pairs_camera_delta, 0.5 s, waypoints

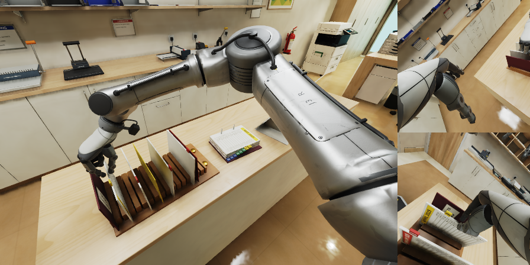R -287 122 515, 0 79 62, -81 36 -46, 0, tips 17 39 134, 17 62 135, 7 47 80, -11 44 71. L -573 66 252, 0 79 61, 25 60 -76, 104, tips 9 10 133, 25 -112 135, 6 -113 135, -11 -113 131. Base. Head -14 38. Camera 587, 0 -79 -62

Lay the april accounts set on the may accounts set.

R: position x=+5 y=+12 z=+14 rotation rx=+0.1 ry=+0.0 rz=+0.1 thumb thumb_x=+0 thumb_y=+0 thumb_z=+0 index index_x=+0 index_y=+0 index_z=-1 middle middle_x=-1 middle_y=+0 middle_z=+0 ring ring_x=+0 ring_y=+0 ring_z=+0 | L: position x=+0 y=+0 z=+0 | base forward=+0 left=+0 turn_left=+0.0
